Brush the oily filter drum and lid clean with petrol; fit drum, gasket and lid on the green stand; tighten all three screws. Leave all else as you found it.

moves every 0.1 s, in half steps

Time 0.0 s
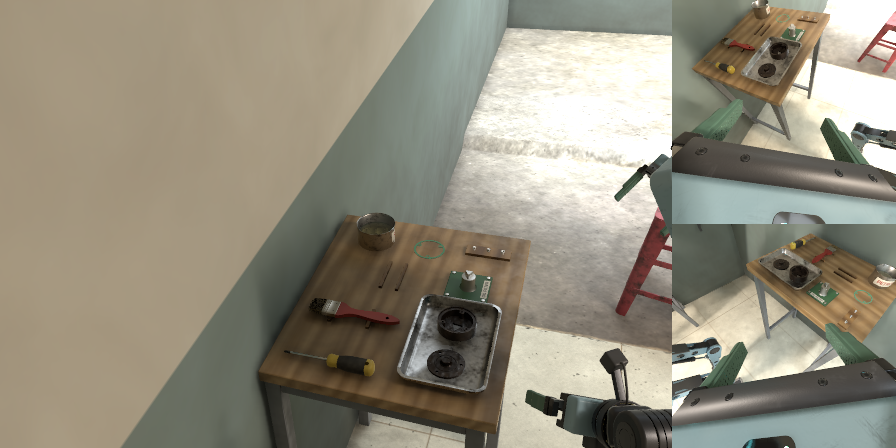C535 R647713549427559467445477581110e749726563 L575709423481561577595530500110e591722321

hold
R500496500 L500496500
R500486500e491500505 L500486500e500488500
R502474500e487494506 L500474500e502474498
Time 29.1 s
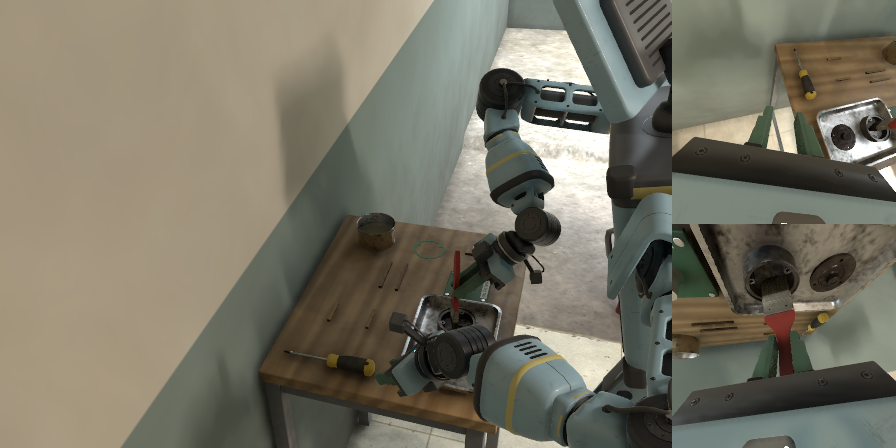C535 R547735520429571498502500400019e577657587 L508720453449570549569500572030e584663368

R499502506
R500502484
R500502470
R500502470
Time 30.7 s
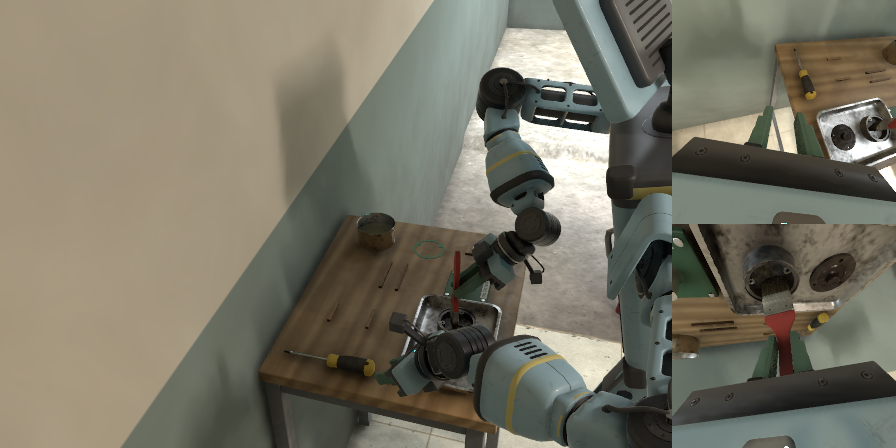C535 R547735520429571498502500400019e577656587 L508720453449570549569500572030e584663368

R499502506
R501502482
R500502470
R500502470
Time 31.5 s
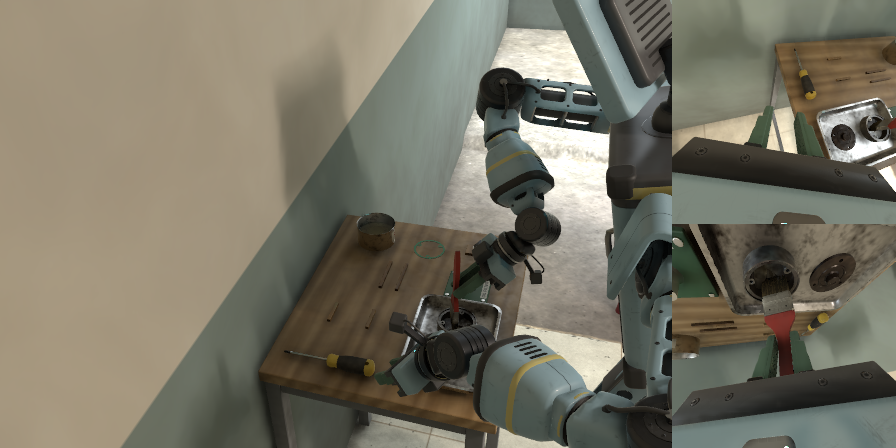C535 R547735520429571498502500400019e577656587 L508720453449570549569500572030e584663368

R499502506
R500502484
R499502482
R499502490
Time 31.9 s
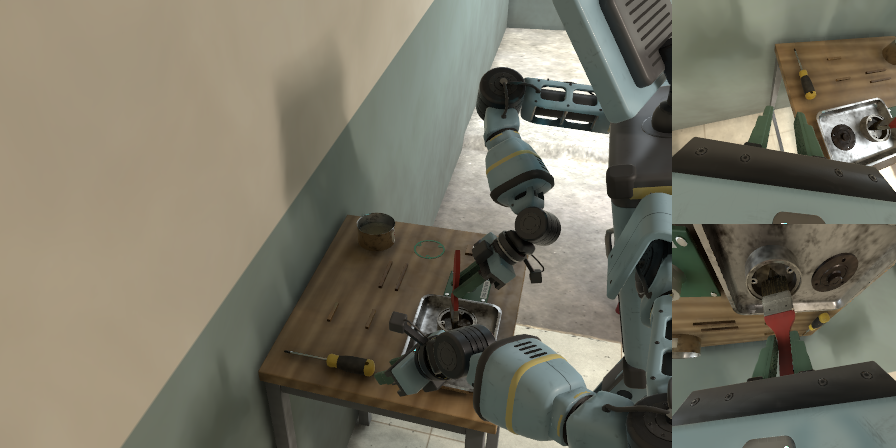C535 R547735519429571499502500400019e577656586 L508720453449570549569500572030e584663368

hold
hold
R500502486
R499502476
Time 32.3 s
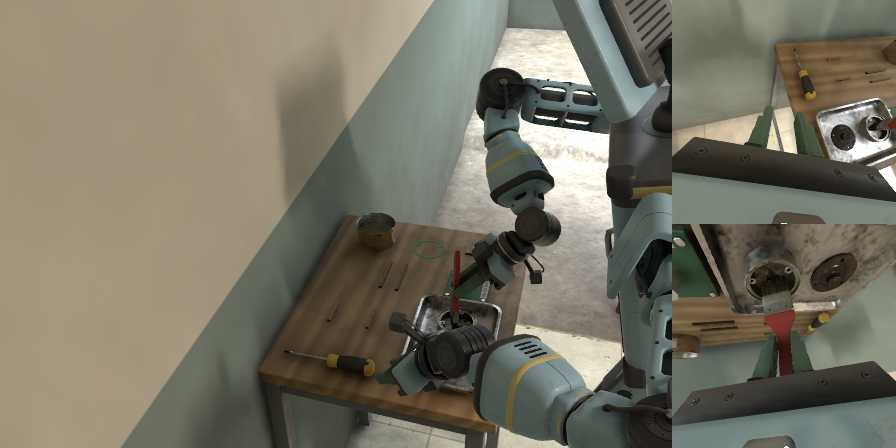C535 R547735518429571499502500400019e577656585 L508720453449570549569500572030e584663368

R499502492
R500502514
R500502528
R500502528
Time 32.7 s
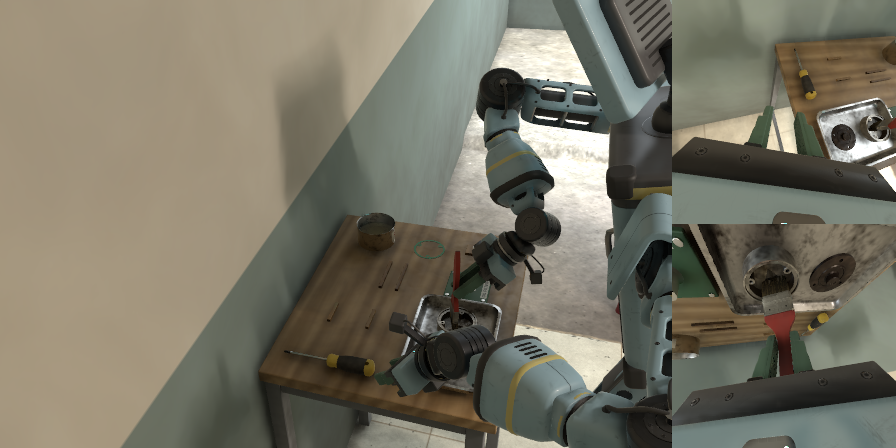C535 R547735520429571498502500400019e577656587 L508720453449570549569500572030e584663368

R499502506
R499502482
R501502468
R500502472
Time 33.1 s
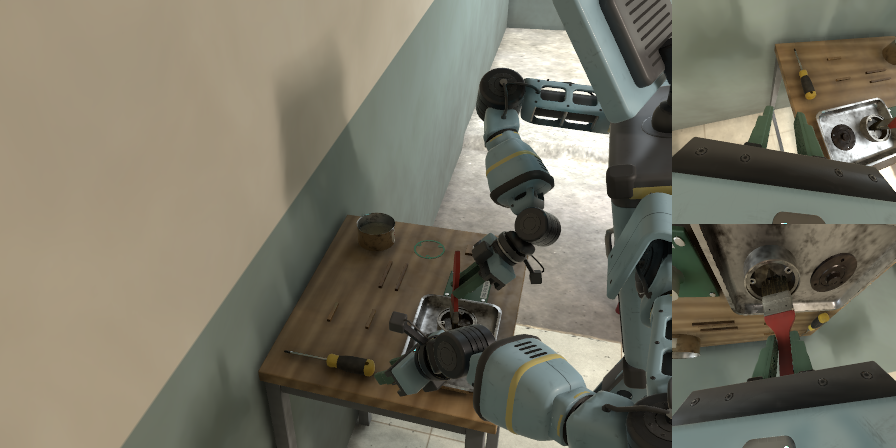C535 R547735518429571499502500400019e577657585 L508720453449570549569500572030e584663368

R499502494
R500502514
R500502528
R500502528
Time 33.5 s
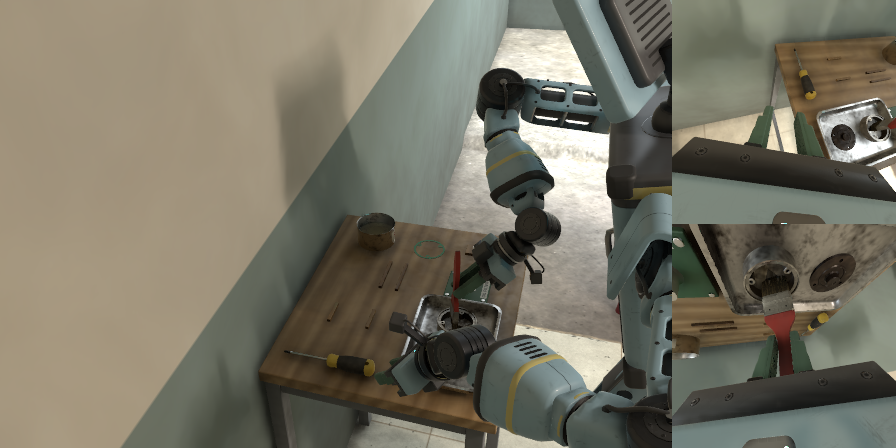C535 R547735519429571498502500400019e577656587 L508720453449570549569500572030e584663368

R499502506
R500502484
R499502480
R499502490
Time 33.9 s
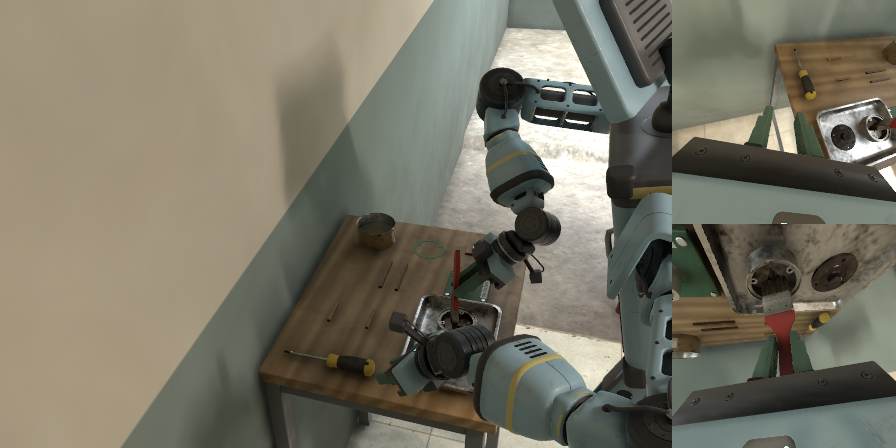C535 R547735519429571499502500400019e577656586 L508720453449570549569500572030e584663368

hold
hold
R500482498
R500458500
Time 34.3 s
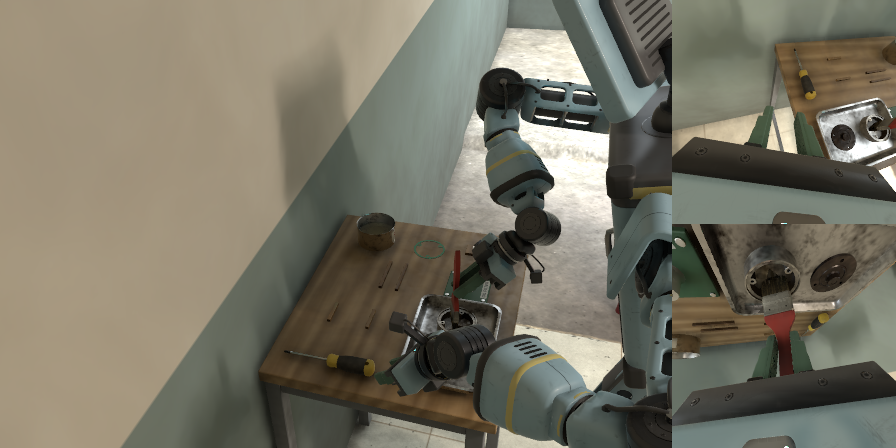C535 R547734519429571499502500400019e577656586 L508720453449570549569500572030e584663368

R497432504
R494422511
R482432542500506502500
R468454572500512500500e534460559
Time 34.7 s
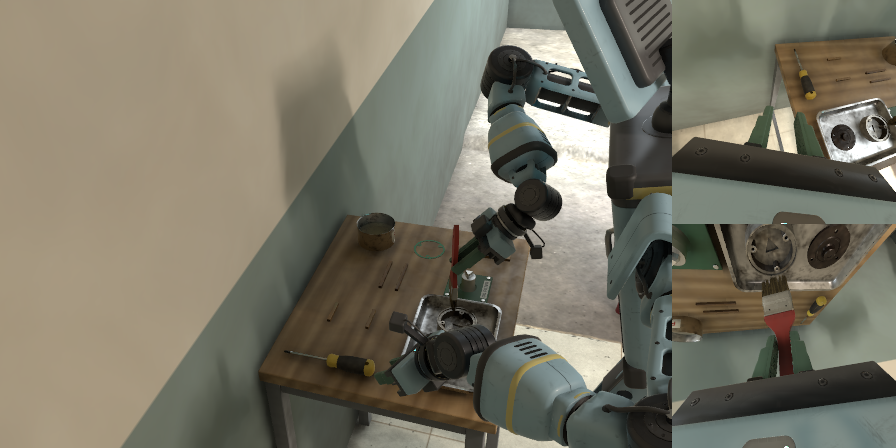C535 R546720521429571499502500400019e581645593 L508720453449570549569500572030e584663368

R456476595500514500500e540474572
R453490602500516500500e540490572
R455498607500516502500e541498568
R455500607500516500500
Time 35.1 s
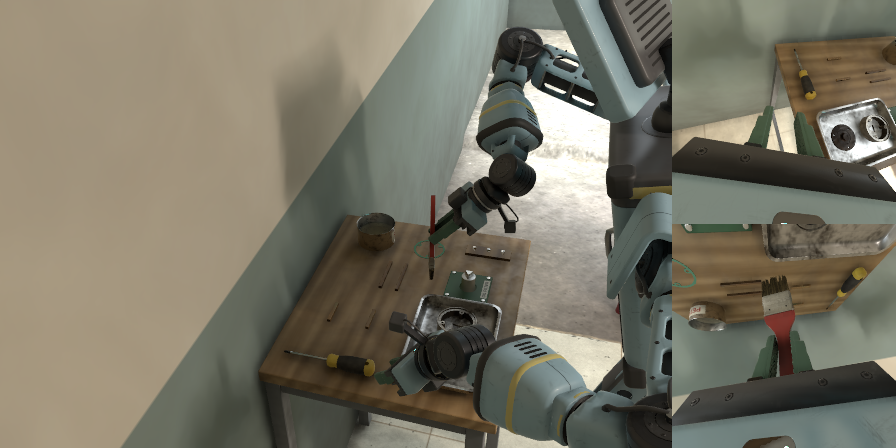C535 R535716544430571508489500401019e590642608 L508720453449570549569500572030e584663368

R453496606500516500500
R453498604500516500500
R455498605500516502500
R455498605500516500500
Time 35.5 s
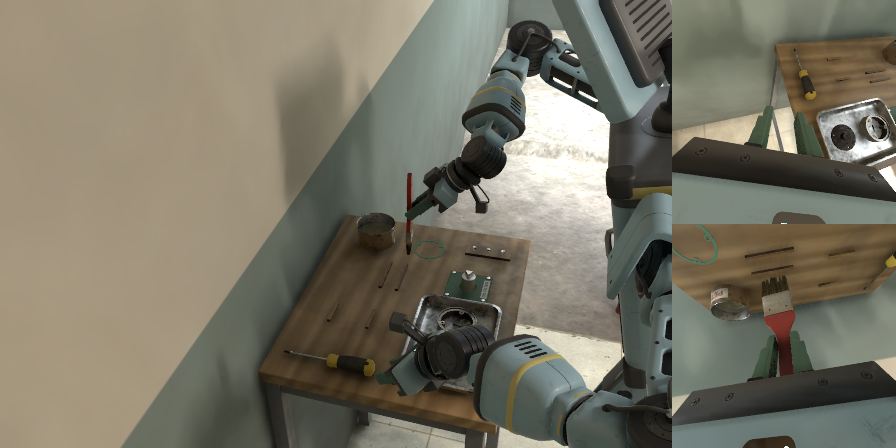C535 R525715567431570516477500403019e599643619 L508720453449570549569500572030e584663368

R455498607500516500500
R455498605500516500500e525502524
R455498605502516500500e518502517
R455500601502516502500e514506514
